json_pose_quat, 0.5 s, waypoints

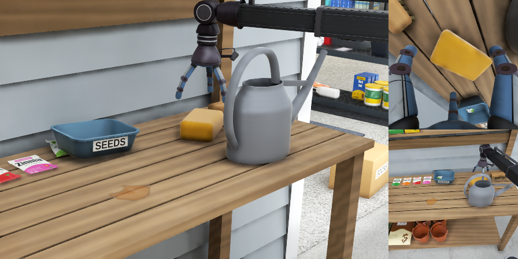R 830 -353 118, 0 2 -100, 27 96 2, 142, tips 0 -82 147, 71 41 147, -71 41 147. Camera 948 1494 571, -5 -96 -29, -100 4 4
{"arm": {"position": [0.830, -0.353, 0.118], "rotation": [0.000, -0.136, -0.991, -0.010], "gripper": 0.142, "thumb": [0.000, -0.082, 0.147], "index": [0.071, 0.041, 0.147], "middle": [-0.071, 0.041, 0.147]}}

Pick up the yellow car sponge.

{"arm": {"position": [0.830, -0.353, 0.060]}}
